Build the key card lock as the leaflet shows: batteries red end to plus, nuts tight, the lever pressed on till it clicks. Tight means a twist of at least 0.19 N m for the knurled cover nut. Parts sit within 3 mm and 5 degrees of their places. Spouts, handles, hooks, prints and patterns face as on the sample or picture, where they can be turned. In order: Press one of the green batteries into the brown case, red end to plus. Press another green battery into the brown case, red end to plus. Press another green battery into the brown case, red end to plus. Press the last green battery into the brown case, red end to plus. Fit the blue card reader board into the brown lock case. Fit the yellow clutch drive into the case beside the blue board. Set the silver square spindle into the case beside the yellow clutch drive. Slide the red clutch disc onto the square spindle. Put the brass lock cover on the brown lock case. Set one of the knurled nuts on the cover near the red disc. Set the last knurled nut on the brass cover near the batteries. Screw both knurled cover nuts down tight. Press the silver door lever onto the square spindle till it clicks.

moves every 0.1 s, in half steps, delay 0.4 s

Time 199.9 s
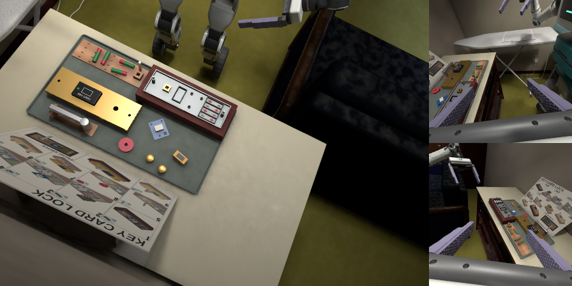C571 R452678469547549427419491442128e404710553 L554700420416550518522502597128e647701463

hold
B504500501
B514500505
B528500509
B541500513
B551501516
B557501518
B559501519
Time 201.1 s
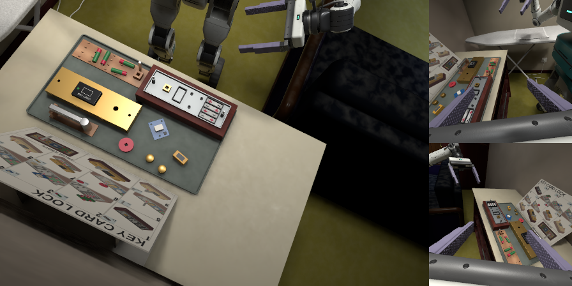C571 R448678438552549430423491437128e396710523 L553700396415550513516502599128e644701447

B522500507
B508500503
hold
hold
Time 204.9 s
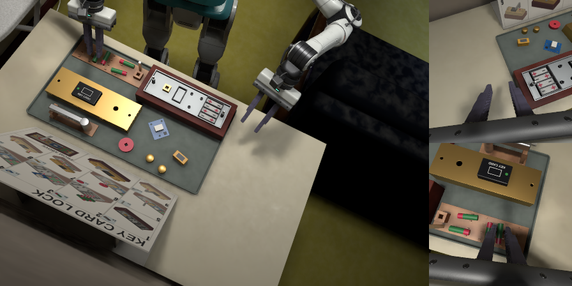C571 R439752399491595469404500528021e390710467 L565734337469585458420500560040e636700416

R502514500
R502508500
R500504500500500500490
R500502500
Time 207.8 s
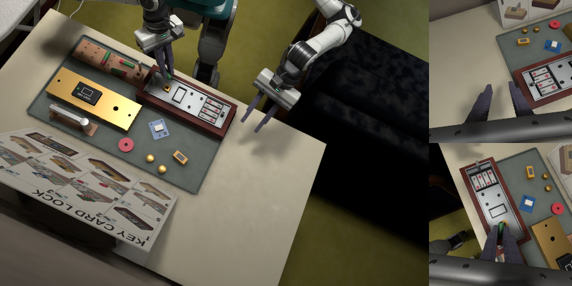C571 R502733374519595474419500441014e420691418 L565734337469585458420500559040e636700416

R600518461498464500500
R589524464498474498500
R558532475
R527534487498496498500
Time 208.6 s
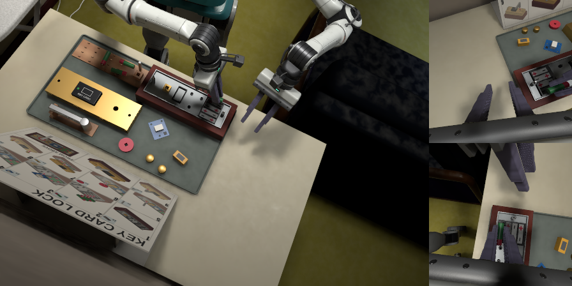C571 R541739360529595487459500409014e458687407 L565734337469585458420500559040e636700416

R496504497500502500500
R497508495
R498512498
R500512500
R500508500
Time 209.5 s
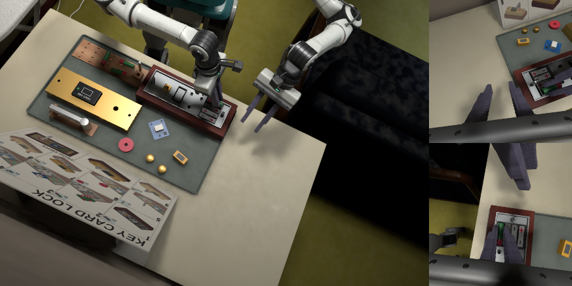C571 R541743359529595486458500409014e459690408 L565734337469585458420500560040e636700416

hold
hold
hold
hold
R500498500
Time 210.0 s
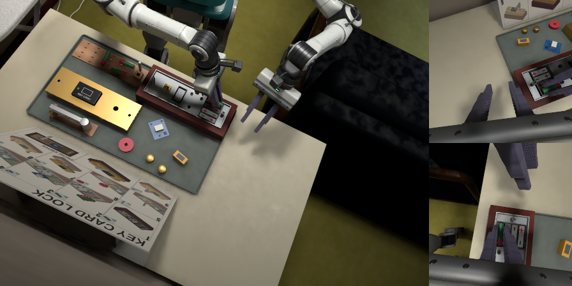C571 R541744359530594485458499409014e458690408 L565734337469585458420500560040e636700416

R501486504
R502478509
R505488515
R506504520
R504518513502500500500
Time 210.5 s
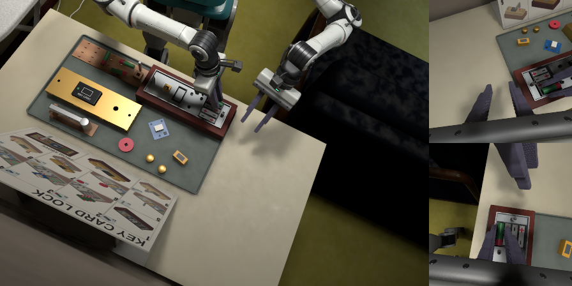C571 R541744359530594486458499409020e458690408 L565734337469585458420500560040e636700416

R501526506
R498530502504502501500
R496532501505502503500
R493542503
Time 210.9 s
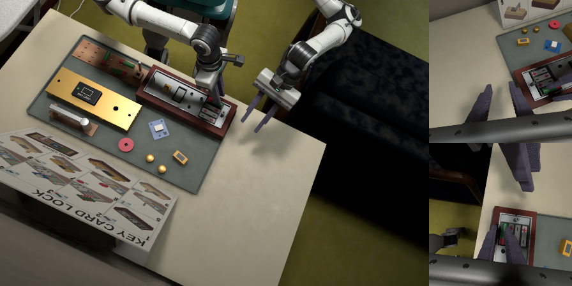C571 R542742362530594485458499409020e458690408 L565734337469585458420500560040e636700416

R491546504507500504500
hold
hold
R495518503505500503500
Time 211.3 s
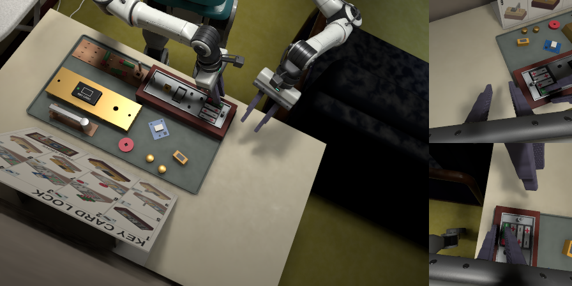C571 R543744362530594486458500409020e458691408 L565733337469585458420500559040e636700416

R500494500502500500500
R509486496
R518484493
R515504497
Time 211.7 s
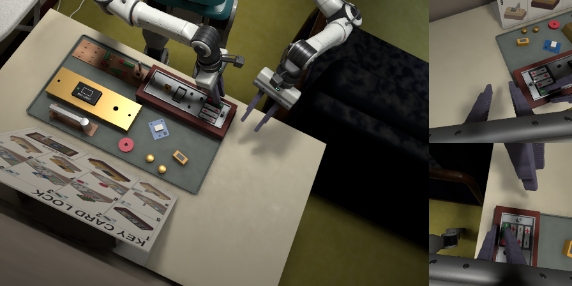C571 R543744362530594485458499409020e458691408 L565733337469585457420500560040e636700416

R505522497
R498528500502500500500
R496528501504500503500
R493538503
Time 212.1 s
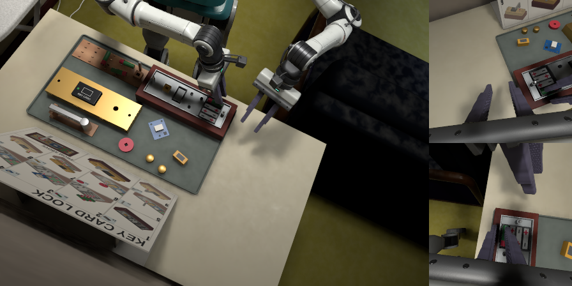C571 R545742362530594486458500409020e460689408 L565733337469585458420500560040e636700416

R491546502505500503500
R491546502507500504500
hold
hold
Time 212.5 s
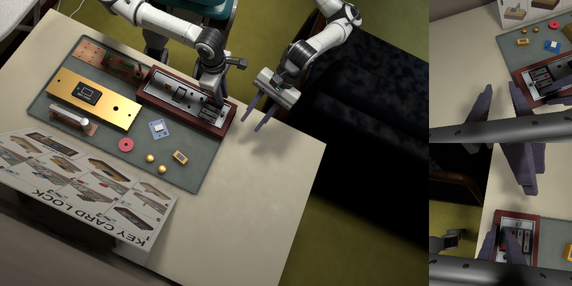C571 R545744361530594486458500409020e461690408 L565733337469585457420500560040e636700416

hold
hold
hold
hold
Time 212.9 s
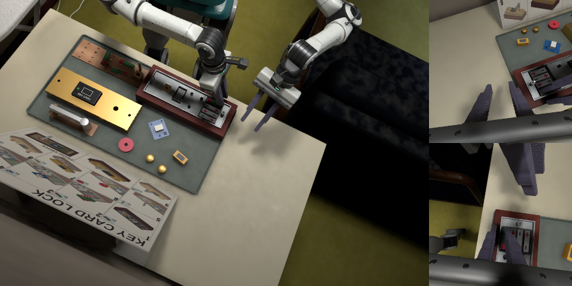C571 R545744361529595486458499409020e461690408 L565733337469585457420500560040e636700416

R491542502
R491526504
R491504504
R484476507
R473452511504500501508e480486498
R453450521500500498500
R426468532499500496500
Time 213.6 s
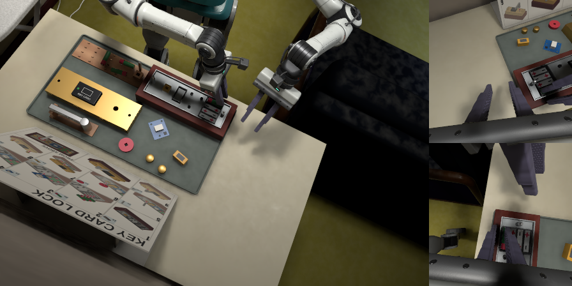C571 R545744361529595487458500409020e461690408 L565734337469585458420500559040e636700416

R413482538497498493500
R409490539498498491500
R409496539498498491500
R408500541497496493500
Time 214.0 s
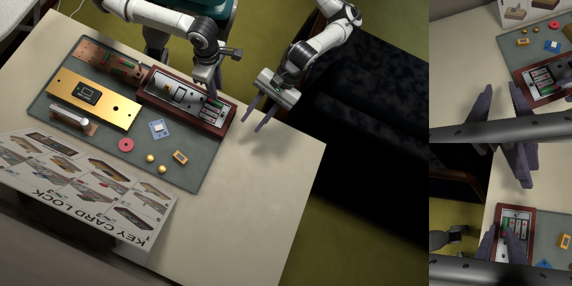C571 R537735365529595488458501409028e455688408 L565733337469585458420500560040e636700416

R408502541497496493500
R408502541498498491500
R409502539498498491500
R409504539495496493500
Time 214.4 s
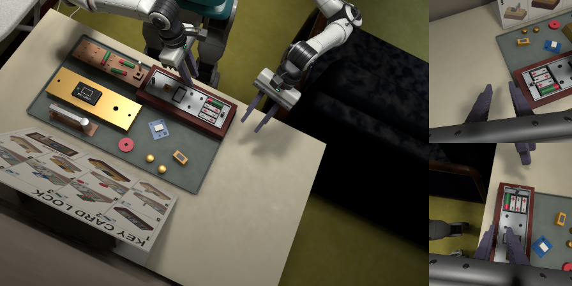C571 R517733373535592485459501409028e431692413 L565733337469585458420500560040e636699416

R409506539495496493500
R411510539498498491500
R413520540498498491500
R417532537497498493500
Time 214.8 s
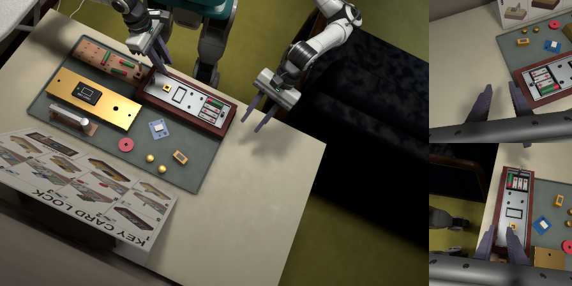C571 R496733382542589483461500408028e409696427 L565733337469585458420500560040e636699416

R431550529499498496500
R447564522499498496500
R471562513
R491548504
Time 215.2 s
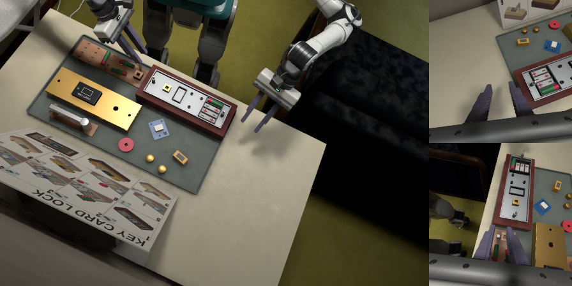C571 R476737391548586480463499407028e391697450 L565733337469585458420500560040e636699417

R500526500
hold
hold
hold
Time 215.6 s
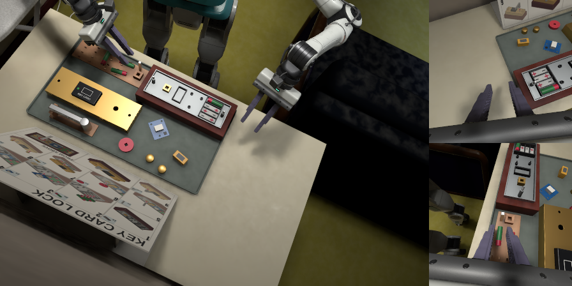C571 R467749395550584480464500407028e385697466 L565733337469585458420500560040e636700416

R500512498503498505500
R500524498503498507500
R500522498
R498516500502500500500
R500510502
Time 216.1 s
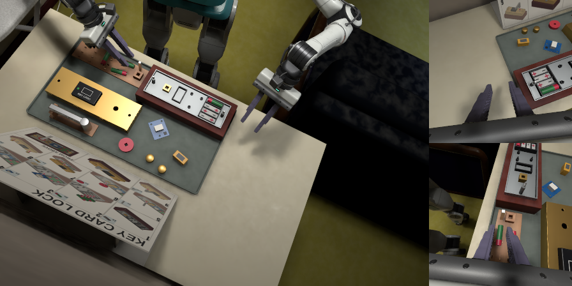C571 R467751395550584480464500407028e386698466 L565734337469585458420500560040e636700416

R500506500
R500502500
hold
R500500500500500500482
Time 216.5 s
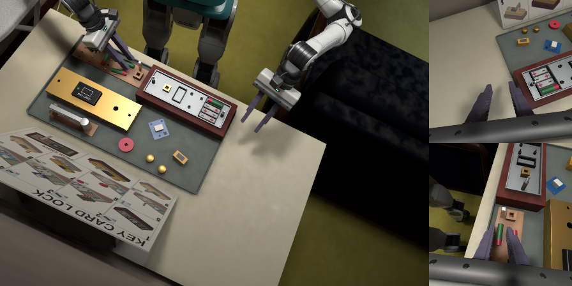C571 R467755395548586482465500406028e387700465 L565733337469585458420500560040e636700416

hold
hold
hold
hold
hold
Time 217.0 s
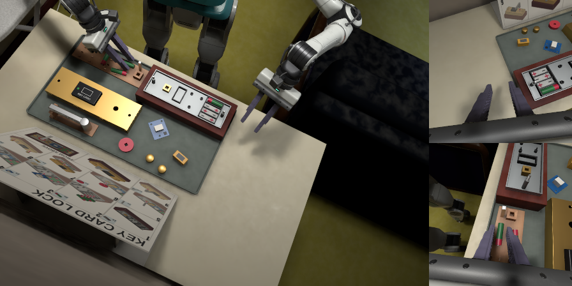C571 R467756395548586483465501406028e387700465 L565734337469585458420500560040e636700416

R500498500500500500496
R500482500500500500504
R500460500
R504434499
R512414492
R537420477
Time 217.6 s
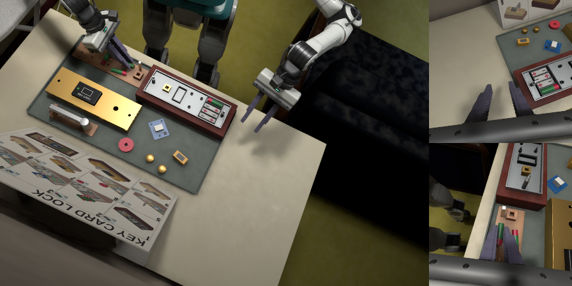C571 R467756395548586483465501406014e387700465 L565734337469585458420500560040e636700416

R563438459500500500500
R579460448500502500500
R587478444
R589490442498504500500
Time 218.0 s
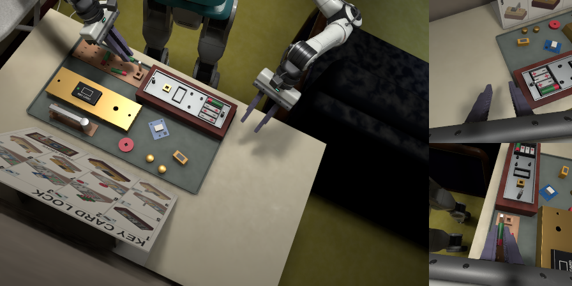C571 R468742394548586482464500407014e387697461 L565733337469585458420500559040e636700416

R589496442
R591500442498504500500
R591504442498504500500
R589504442
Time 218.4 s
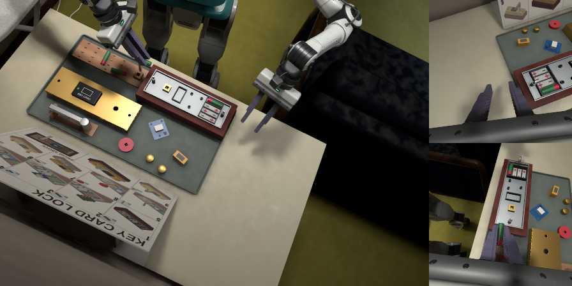C571 R484733384547586483464501407014e397697441 L565734337469585458420500559040e636700416

R589504442498504498500
R589506440
R589510440498504500500
R587518442
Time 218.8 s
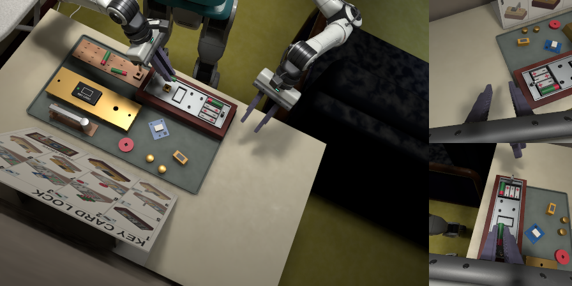C571 R505733371546587481462501408014e414698424 L565734337469585458420500559040e636700416

R579526448
R554534464496502497500
R527536479
R508524491
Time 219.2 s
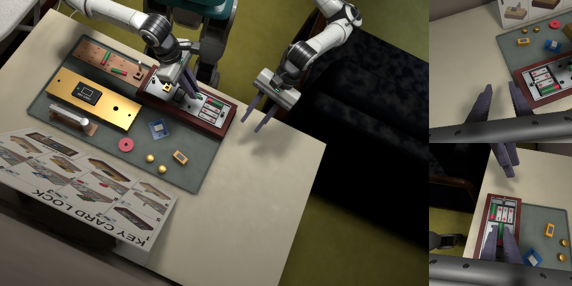C571 R525734358546587481460501408014e434695413 L565734337469585458420500559040e636700416

hold
hold
hold
R498504500
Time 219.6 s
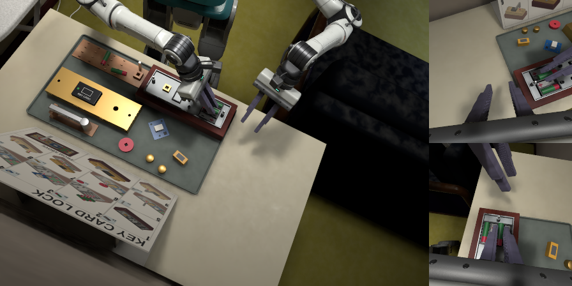C571 R537741350546586479459500409014e448696410 L565734337469585458420500559040e636700416

R498506500
R500510500
R500510500
R500508500
R500504500500500502510
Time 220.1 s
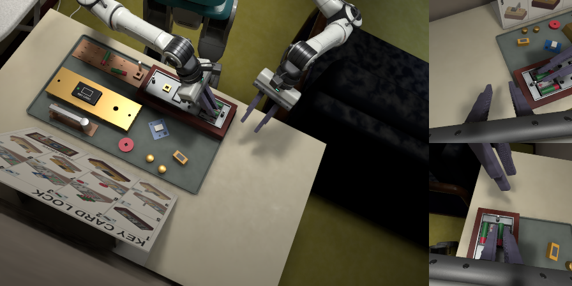C571 R537742350547586479459500409014e448697410 L565734337469585458420500560040e636700416

R500504500500500502506
hold
hold
R498498500
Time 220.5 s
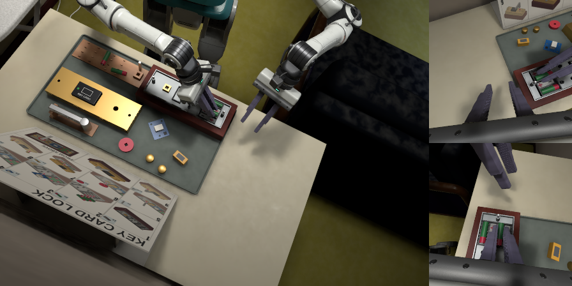C571 R537743350547586479459500409014e448698411 L565734337469585458420500560040e636700416

R496486497
R495476493
R493488486
R491504482
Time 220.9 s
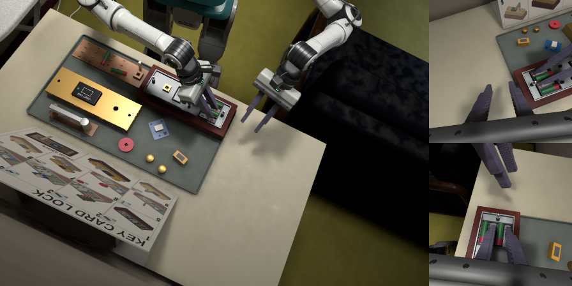C571 R537744350546586479459500409024e448697411 L565734337469585458420500560040e636700416

R494516487
R495528493500502502500
R496536499501502504500
R492544498500500508500
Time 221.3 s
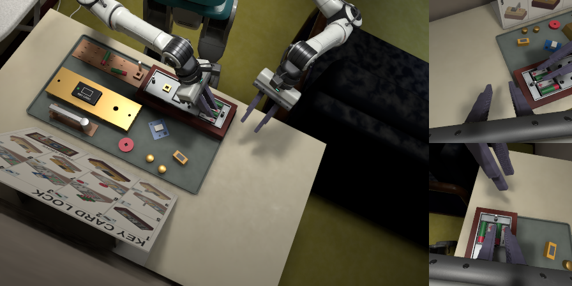C571 R536741349546586479459500409020e448696410 L565733337469585458420500560040e636700416

R490554498500500510500
R487558495502502511500
R487554495
hold
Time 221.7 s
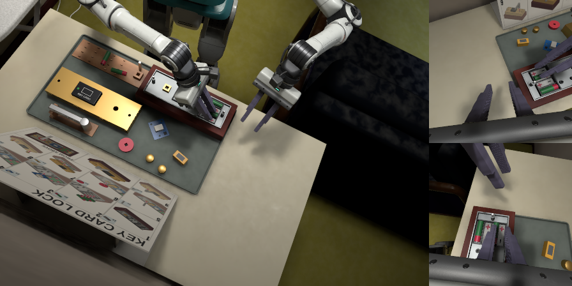C571 R536742347546586479458500409020e449696410 L565733337469585457420500560040e636699416

hold
hold
hold
hold
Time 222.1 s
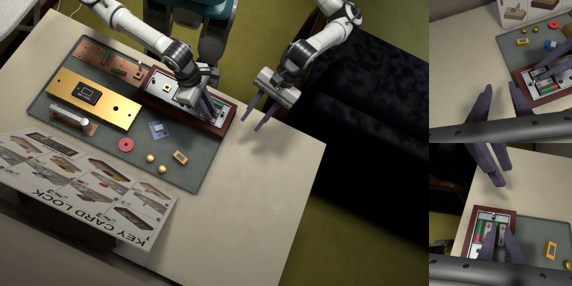C571 R536743348545587479459499409020e449696410 L565733337469585457420501560040e636699417

R487550495
R487534495
R487512495
R482484498
R473458503499502506508
R459448521498498502500
R436462536498496500500
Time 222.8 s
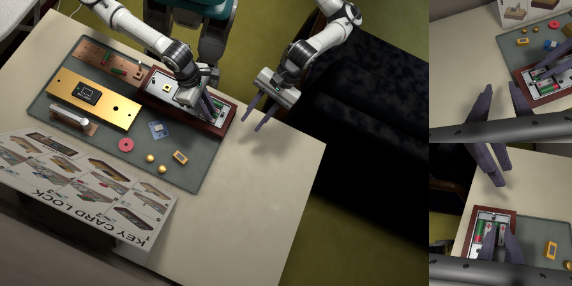C571 R536744348545587479459499409020e449696410 L565733337469585457420500559040e636700417

R418480545500494498500
R413490548500492498500
R413496550500492498500
R413500550502492498500
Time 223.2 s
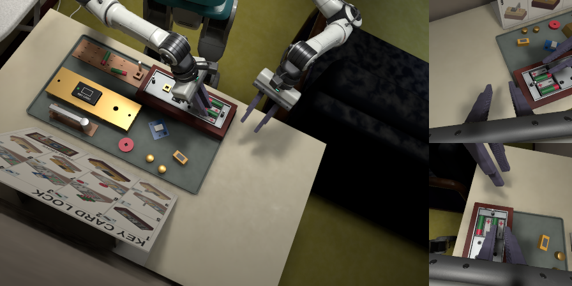C571 R530736349542588479459498409020e444692410 L565733337469585458420500560040e636700416

R413502550502492498500
R413502550503492496500
R411502550501492496500
R411504550500492498500
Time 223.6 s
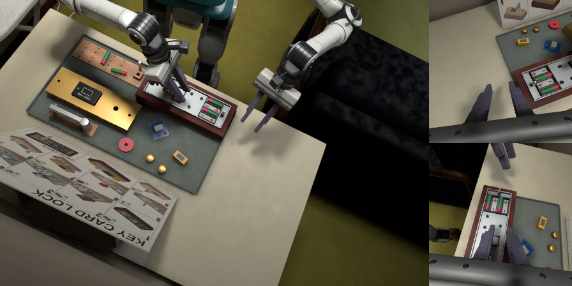C571 R511733359544587480463498407028e424694417 L565733337469585458420500560040e636699416

R413508548502492498500
R415512548502492498500
R415520548502492498500
R418530545502494498500
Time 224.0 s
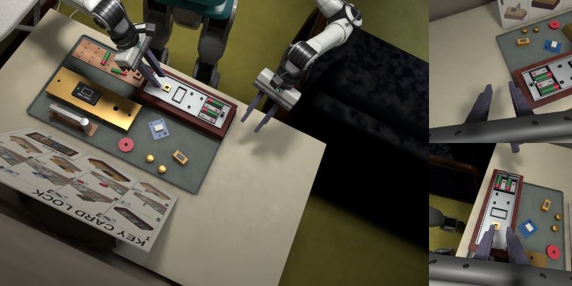C571 R492733370547586483468499405028e406696430 L565733337469585458420500560040e636699416

R434550536500496498500
R452566525500496498500
R475562515
R491546504
